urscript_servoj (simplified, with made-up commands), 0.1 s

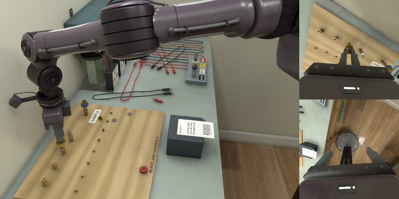R joints 157 23 -123 137 -43 40 -157, 300 -67 323, 0 0 -100, 0 -100 0, 110. L joints 90 97 -113 65 -69 9 147, 259 703 89, 0 0 -100, 100 -5 0, 12. Torso joints 828. Base. Camera -377 631 635, 78 -25 -58, -30 -95 1
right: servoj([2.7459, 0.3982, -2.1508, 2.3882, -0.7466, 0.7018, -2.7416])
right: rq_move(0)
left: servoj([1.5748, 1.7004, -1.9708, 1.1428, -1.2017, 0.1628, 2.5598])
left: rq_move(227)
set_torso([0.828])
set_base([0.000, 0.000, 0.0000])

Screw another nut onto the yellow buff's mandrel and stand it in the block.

left: servoj([1.5681, 1.6946, -1.9806, 1.1375, -1.1876, 0.1719, 2.5628])
left: rq_move(255)
set_base([0.000, 0.000, -0.0001])
